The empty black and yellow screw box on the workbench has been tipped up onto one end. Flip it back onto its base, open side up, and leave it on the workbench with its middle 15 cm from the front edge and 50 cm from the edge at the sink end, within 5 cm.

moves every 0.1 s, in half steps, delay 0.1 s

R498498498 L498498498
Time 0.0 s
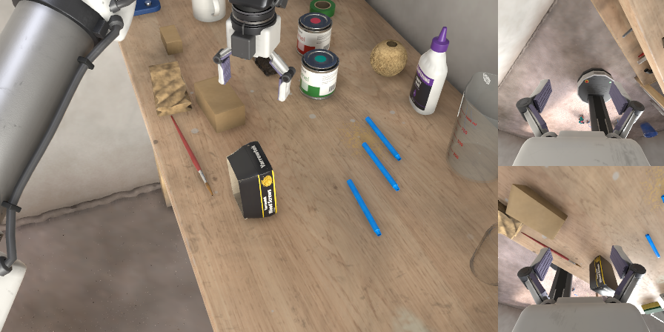C547 R500635422500600500591500458096e470542359 L387623475500600500591500458096e356536408

R497492494502502498500
R495484487504506496500
R491470471507514493500
R485456454511524489500
R479448437514530485500
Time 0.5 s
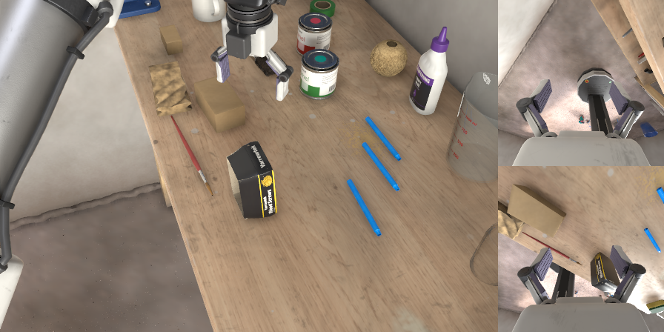C547 R499631419504600503588498452096e469537356 L387623475500600500591500458096e356536408

R474450427514532483500
R472458419514534483500
R471466416516534484500
R471476414516534484500
R473486417514534483500
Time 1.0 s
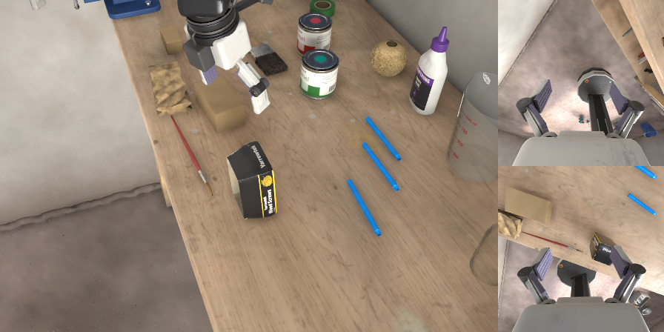C547 R492621400520597514570496429096e457516341 L387623474500600500591500458096e356537408

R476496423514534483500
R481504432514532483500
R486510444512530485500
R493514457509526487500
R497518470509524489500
